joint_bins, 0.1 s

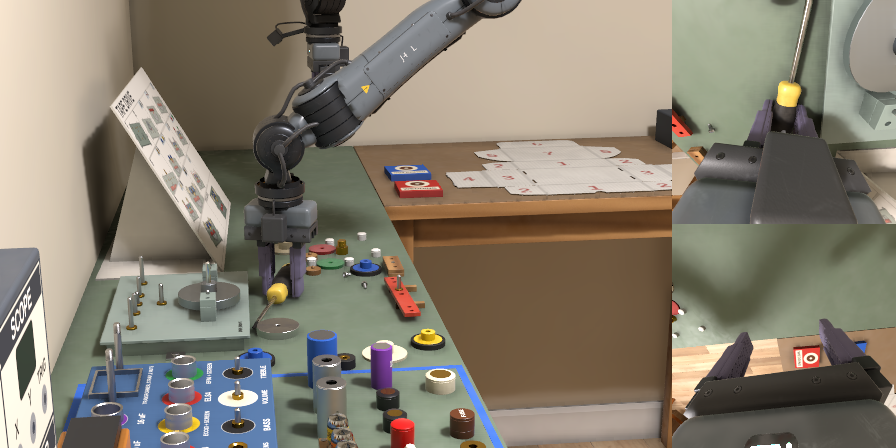R joints 19 60 -86 123 -40 -56 -60, 138 -223 179, 1 3 -100, 6 -100 -2, 94. L joints -22 1 10 81 -10 -60 73, 235 304 16, 0 -1 -100, 96 -29 0, 33. Torso joints 715. Base. Camera 267 1793 526, -7 -96 -27, -100 8 -2

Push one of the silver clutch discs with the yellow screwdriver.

128 128 128 128 128 128 128 255 127 128 129 128 128 129 128 0 128 128 128 128
